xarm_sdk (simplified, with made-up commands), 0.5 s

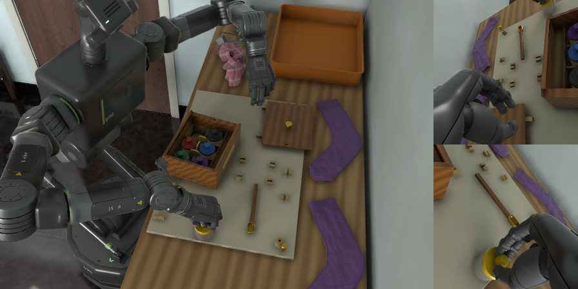R 510 -145 71, 0 -1 -100, 71 71 0, 12, tips 15 31 125, 24 58 126, 6 58 126, -10 40 66, -21 39 60. L 432 263 163, 0 0 -100, -71 70 0, 16, tips 15 -32 124, 24 -63 125, 6 -62 125, -10 -40 66, -21 -39 59. Camera 867 -646 1074, -35 56 -75, 85 53 0
right.set_servo_cartesian([509.8, -144.8, 70.8, -179.7, 0.2, 135.0])
right.set_gripper_position(108)
right.move_thumb(15.0, 30.6, 124.7)
right.move_index(23.7, 57.6, 125.9)
right.move_middle(6.0, 58.0, 126.0)
right.move_ring(-9.9, 40.2, 66.1)
right.move_little(-21.1, 38.8, 59.8)
left.set_servo_cartesian([431.6, 262.7, 162.7, -179.9, 0.1, -134.8])
left.set_gripper_position(140)
left.move_thumb(15.0, -31.6, 124.4)
left.move_index(23.8, -62.5, 125.2)
left.move_middle(6.2, -62.3, 125.5)
left.move_ring(-9.9, -40.2, 65.8)
left.move_little(-21.0, -39.0, 59.4)

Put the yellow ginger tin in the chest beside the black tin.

right.set_servo_cartesian([509.7, -145.3, 83.6, -179.7, 0.2, 135.0])
right.set_gripper_position(0)
right.move_thumb(16.0, 42.8, 121.2)
right.move_index(22.7, 50.9, 123.6)
right.move_middle(6.0, 53.1, 123.1)
right.move_ring(-9.8, 40.1, 61.4)
right.move_little(-20.2, 39.9, 54.5)
left.set_servo_cartesian([431.5, 262.6, 162.7, -179.9, 0.1, -134.8])
left.set_gripper_position(146)
left.move_thumb(15.1, -32.1, 124.5)
left.move_index(23.8, -63.1, 125.2)
left.move_middle(6.3, -62.4, 125.4)
left.move_ring(-10.0, -40.2, 65.1)
left.move_little(-20.7, -39.0, 59.4)
